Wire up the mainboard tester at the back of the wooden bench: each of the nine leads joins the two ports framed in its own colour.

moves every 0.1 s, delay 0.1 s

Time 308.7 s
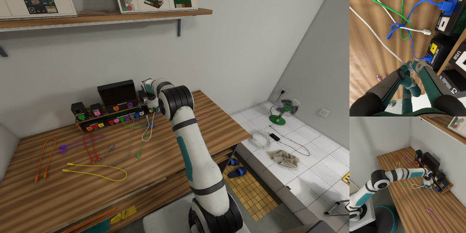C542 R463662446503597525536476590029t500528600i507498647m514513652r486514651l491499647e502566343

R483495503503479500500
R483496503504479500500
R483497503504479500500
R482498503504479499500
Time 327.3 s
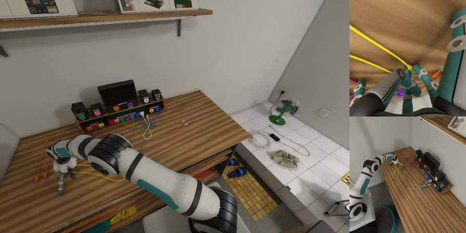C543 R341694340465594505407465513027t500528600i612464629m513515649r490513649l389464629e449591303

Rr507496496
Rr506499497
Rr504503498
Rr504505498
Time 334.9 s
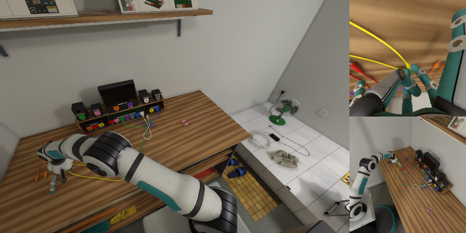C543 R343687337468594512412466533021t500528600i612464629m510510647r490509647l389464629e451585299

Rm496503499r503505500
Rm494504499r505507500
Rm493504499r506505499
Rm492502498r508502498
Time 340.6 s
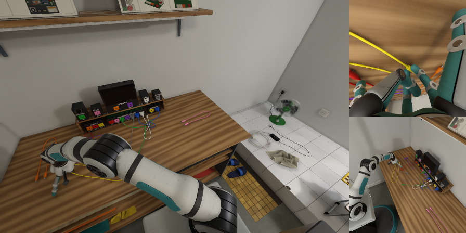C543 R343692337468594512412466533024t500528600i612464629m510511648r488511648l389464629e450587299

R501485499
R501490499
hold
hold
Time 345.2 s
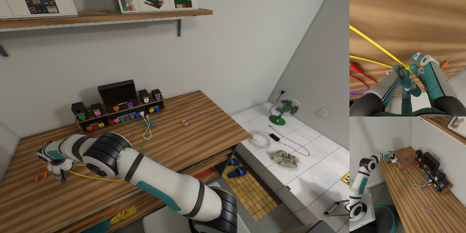C543 R343687337468594512412466533021t500528600i524492651m509508647r488507647l476492651e451585299

hold
Ri493502497l507502497
Ri493502499l506502499
Rt500500499i494502499l506502499
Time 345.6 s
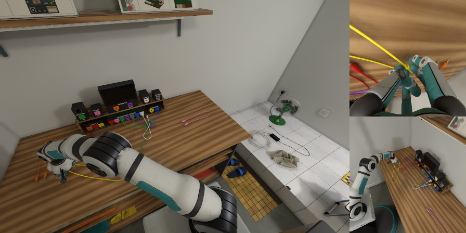C543 R343687337468594512412466533021t500528600i518494649m509508647r488507647l481494649e451585299

Ri494502499l506502499
Rt500499499i492503497l507503498
Rl508504497
Ri494503497l507504496
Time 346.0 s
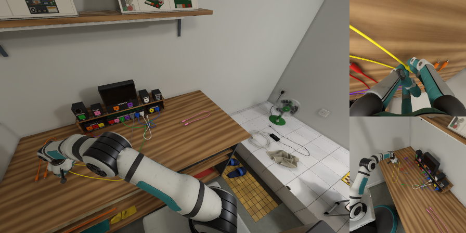C543 R343687337468594512412466533021t500528599i511496648m509509647r488508647l487494649e451585299

hold
hold
Rt500501501l509506495
Rl508507495
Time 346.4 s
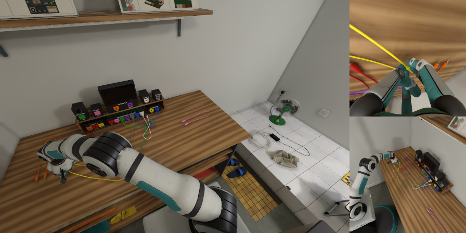C543 R343687337468594512412466533021t500527599i510496648m509510648r488508647l489495648e451585299

Rt500500499l509508494
Ri494503497l508509494
R502496500i491504495l508510494
R502486501i490504494m490496495l508510494
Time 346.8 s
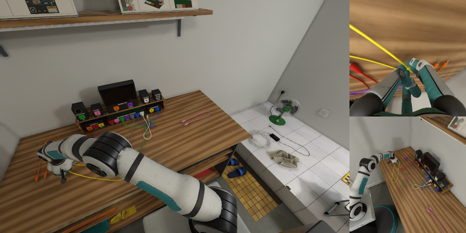C543 R343687337468594512412466533022t500528599i510497648m510510648r488509647l490496647e451585299

R502475501
R501469500
R501472498
R500482498
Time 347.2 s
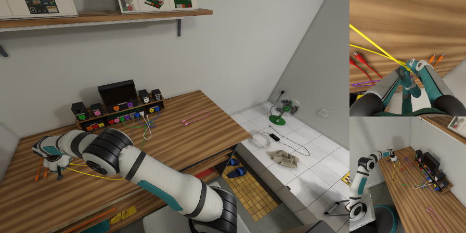C543 R343679337468594512412465533023t500528598i508497647m509511648r488510648l489498648e453581298

R501493499
hold
hold
hold
B500499500
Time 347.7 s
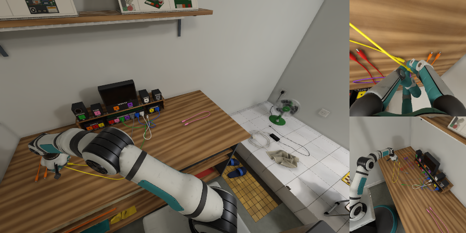C543 R343675337468594512412466533023t500528599i508497647m509511648r488510648l489498648e453579298

B500493500
B500481500
B501466500
B501454499
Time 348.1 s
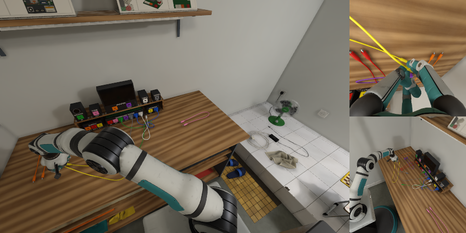C542 R355672343468594512412466533023t500528598i508497647m509511648r488510648l489498648e464575303

B502445499
B502440499
B502439500
B501441499
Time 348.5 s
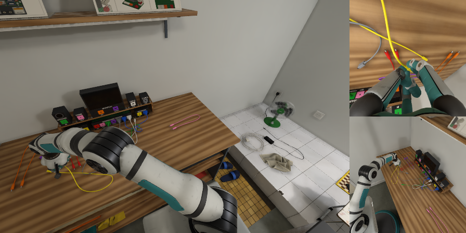C543 R350673345468594513413466535023t500527599i508497647m509511648r488510648l489498648e456577302

B501446499
B501455499
B501467500
B501480500
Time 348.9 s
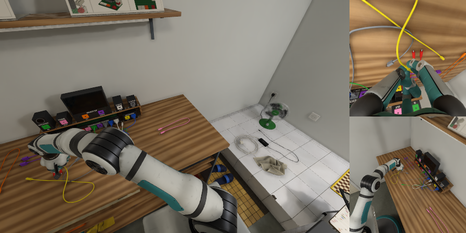C543 R348672343468594512412465533023t500528598i508497647m509511648r488510648l489498648e458577304

hold
hold
hold
hold
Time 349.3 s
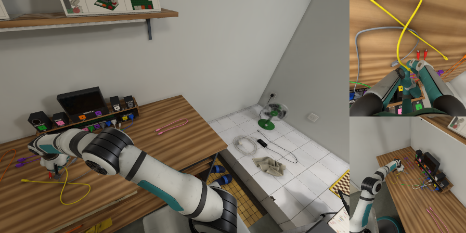C543 R348671341468594512412466534023t500528598i508497647m509511648r488510648l489498648e459575301

hold
hold
hold
hold
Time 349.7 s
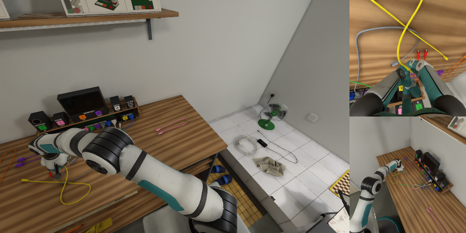C543 R349671341468594512412466534023t500528599i508497647m509511648r488510648l489498648e459575302

R506497506500502500500
R512495514500504499500
R519492524499506499500
R524491531499508498500
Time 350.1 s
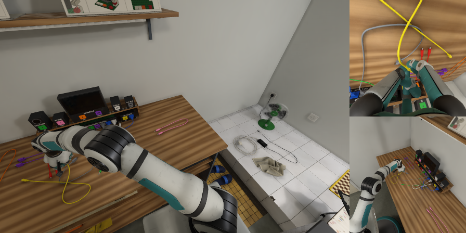C543 R351670344469594513413466536023t500528598i508497647m509511648r488510648l489498648e460574303

R527491535500509498500
R526491535500509499500
R526492534499509499500
R527491535500508499500
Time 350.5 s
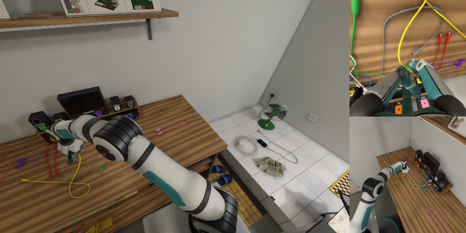C543 R363666360473595516418468549023t500527599i508497647m509511648r488510648l489498648e465570308

R527491535500508499500
R527492535500509499500
R526492535500509500500
R526492535500508500500
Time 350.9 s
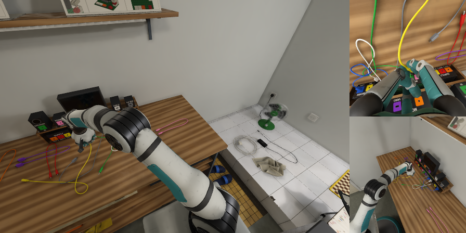C543 R373664374476595518424470557023t500528598i508497647m509511648r488510648l489498648e470567313

R526492535501508500500
R526493535501509500500
R526493535500509500500
R526494535500509500500
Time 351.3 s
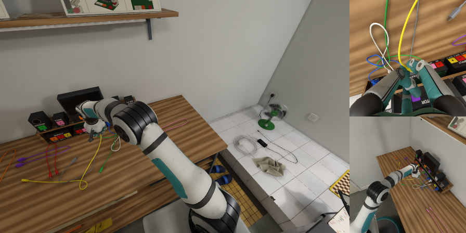C543 R385661391479595522433469568023t500528598i508497647m509511648r488510648l489498648e474566318

R526494535501509500500
R527495535501508500500
R527495536501508501500
R526496536502509501500
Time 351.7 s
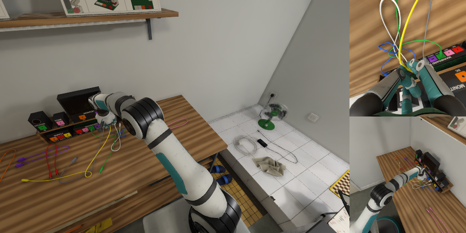C543 R396659407481595525442469575023t500528599i508497647m509511648r488510648l489498648e478567324

R525497536502509501500
R525498536501508501500
R525502536501508501500
R523504535502508501500
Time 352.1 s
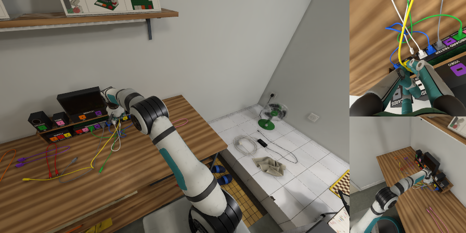C543 R407658423483594529453467582023t500528598i508497647m509511648r488510648l489498648e482570330

R518506527501507500500
R512506518501505500500
R506504508
hold
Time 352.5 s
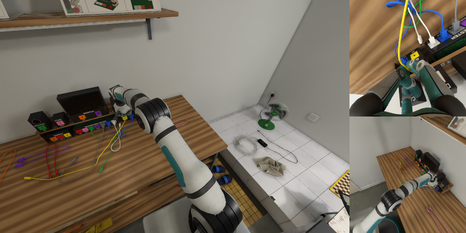C543 R413661432486594531460466585023t500528599i508497647m509511648r488510648l489498648e483575336

hold
hold
R501499500
hold
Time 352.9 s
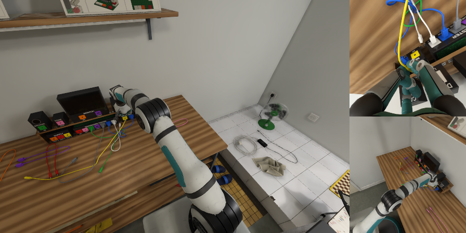C543 R413661433486594532460465585023t500528598i508497647m509511648r488510648l489498648e483575336

hold
hold
hold
R500512497502500502500
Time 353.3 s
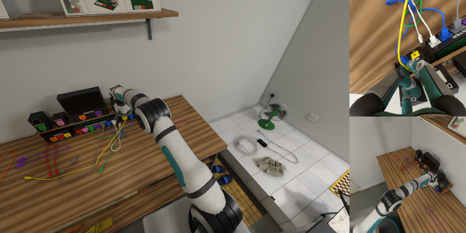C543 R413661433486594532460465585023t500528598i508497647m509511648r488510648l489498648e483576336

R498526496504500503500
R496532497505500503500
R495530500505500503500
R495527502504499502500
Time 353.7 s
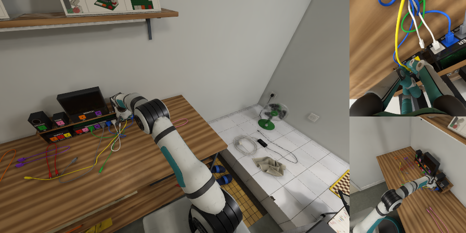C543 R411672433483591537462459583023t500528599i508497647m509511648r488510648l489498648e483576336

R495523504503499502500
R495516505
R496510505
R497504505
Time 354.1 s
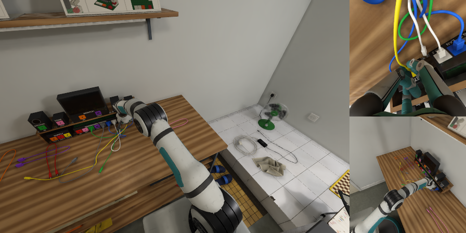C543 R409682435481590540462456581023t500528598i508497647m509511648r488510648l489498648e480582338

R499502505
R500499504
R500499503
R500499502
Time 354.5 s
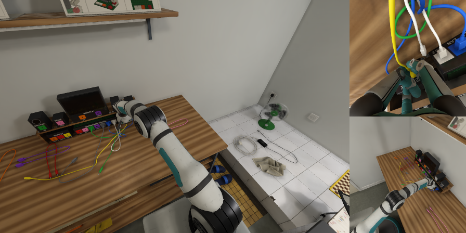C543 R408683437481590540462456581023t500527599i508497647m509511648r488510648l489498648e480586339

hold
R500498501
hold
R500498501
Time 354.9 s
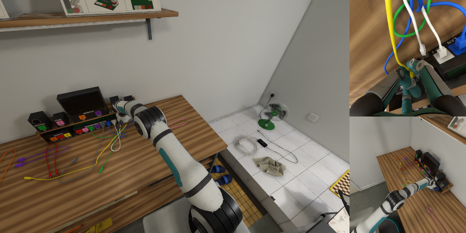C543 R407683438481590540462456581023t500528598i508497647m509511648r488510648l489498648e479587340

R500499502
hold
R501499502t500500502i496501498l507507495
Ri494502496
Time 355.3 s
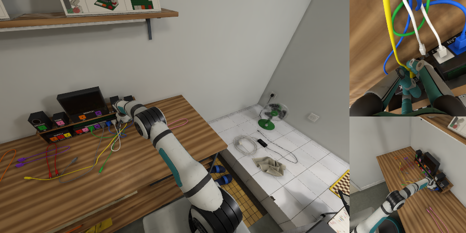C543 R407683438481590540462456581023t500528598i508497647m509511648r488510648l489497648e479588340

Ri493503495
Rt500500499i492505495
Rt500500498i491506494
Rl508508495
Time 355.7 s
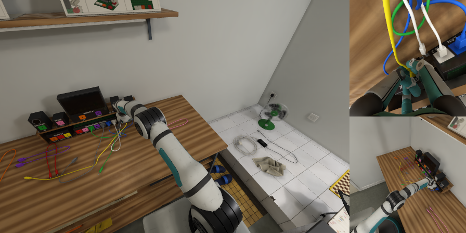C543 R407683439481590540462456581022t500528600i508497646m509510647r488510647l489497648e479588340

hold
hold
R500497501501501500500
R500496501
R501497501
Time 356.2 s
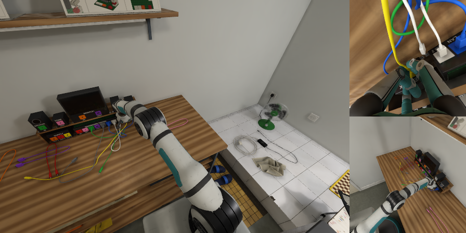C543 R407683439481590540462456581022t500528598i508497646m509510647r488510647l489497648e479588340

R502498502501500501500
R502499502
R502500501
R501501501
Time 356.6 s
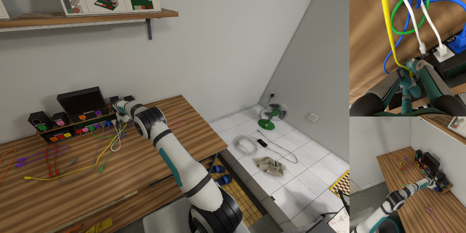C543 R407683439481589541462455581022t500528599i508497646m509510647r488510648l489497648e479588340

R500500501
R499499500
R499499500
R499499500
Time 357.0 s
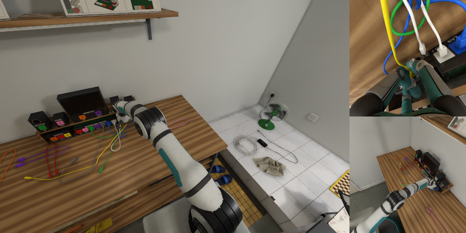C543 R407683439481589541462455581022t500528598i507497646m509510647r487510648l489497648e479588340

R499498500
R499497500
R500496501
R501497502
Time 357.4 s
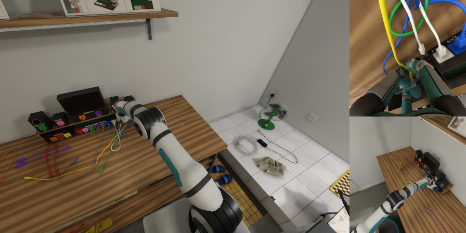C543 R407683439481589541463455581022t500528599i508497646m509510647r487510648l489497648e479588340

R501499503
hold
R500499503
hold
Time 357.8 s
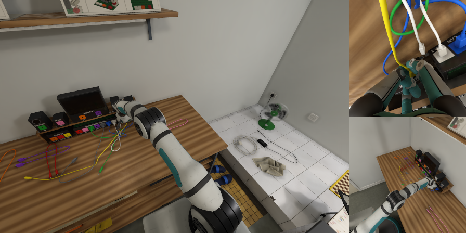C543 R407683439481589541462455581022t500528598i507497646m509510647r487510647l489497648e479589340

hold
hold
Rt500500502
R500499503
R499500504
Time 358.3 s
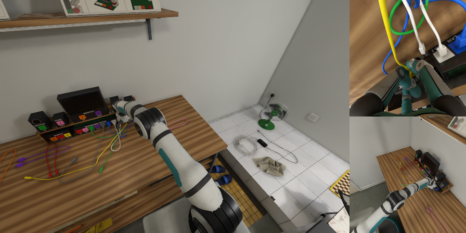C543 R407683439481589541462455581022t500528599i507497646m509510647r487510647l489497648e479589340

hold
R499499505m491497496
R499498506r509497496
R498497506
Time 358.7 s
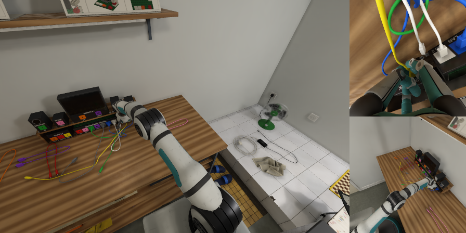C543 R406686439481590540462455581021t500528600i507495646m509509647r487508647l489495648e479592341

R498497506
R498497506
R498497507
hold
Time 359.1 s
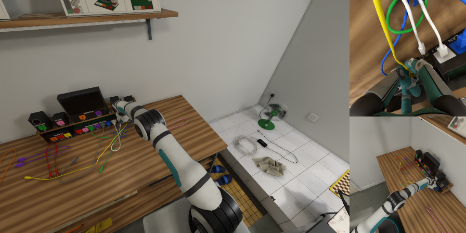C543 R405686440481590540462456581020t500528600i507494646m508508646r487507646l489494649e478594341

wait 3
R498496506
R498495506
R498495507
R498495507
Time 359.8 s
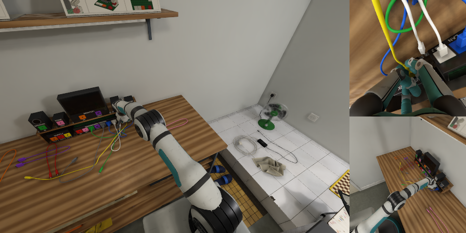C543 R405686440481590540462456581019t500528600i507493646m508507646r487507646l488493649e478594342

R499497506
hold
R499496506
hold
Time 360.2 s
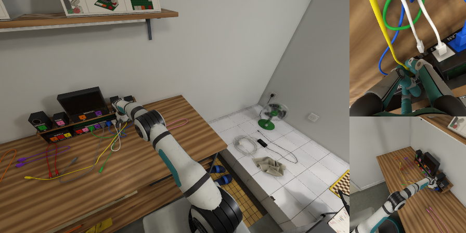C543 R405685441481590540462456581020t500528600i507493646m508507646r487507646l488493649e478595342

R499497506
hold
hold
R500497503
R502497501
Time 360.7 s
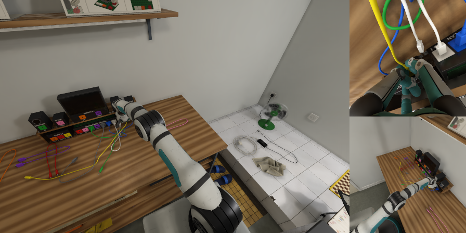C543 R405685441481590540462456581019t500528600i507493646m508507646r487507646l489493649e478596342

R503498499
R503497497
R504497496
R504498495
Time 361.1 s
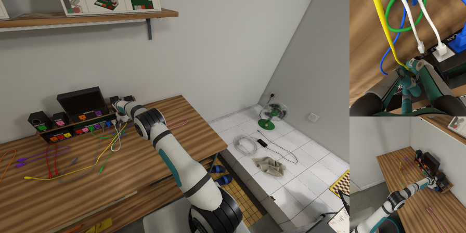C543 R406683440481589541463455581022t500528600i508497646m509510647r488510647l489496648e479590341

R504498495i492505495
Ri494502496m490494494r508494495l508505495
Ri495501498m490493494r508492495l507504496
Ri496500498
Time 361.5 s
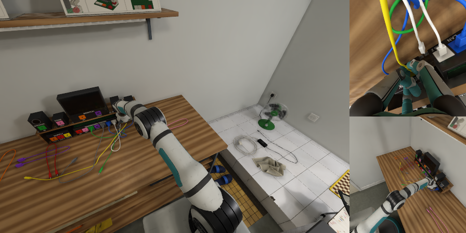C543 R407683439480589541463454581024t500528600i508499646m509512648r488512648l489499648e479588340

Ri510497501m505506501r495506501l492498501
R502499498i511497501m507510500r493510500l489496501
Ri511497501l489496501
Ri511496500m505508499l493497500
Ri506497500m501501500r501501500l498498499
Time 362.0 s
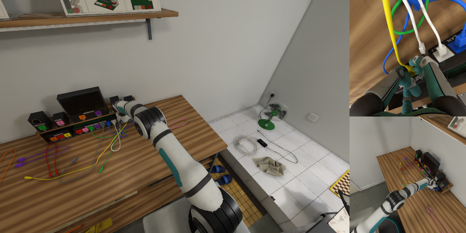C543 R407683439481589541462455581035t500528600i516496647m514519648r483519648l481497649e479588340

Ri503498499m499499499r503499499l500498498
Ri500499500
Rr502499499
Rl500499500
Rm500499500
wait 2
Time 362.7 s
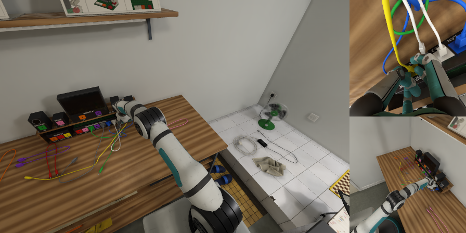C543 R407683439481589541463455581036t500528600i521493646m514520647r485520647l479493647e479588340

R502493498
R503486496
R505477493
R507470492
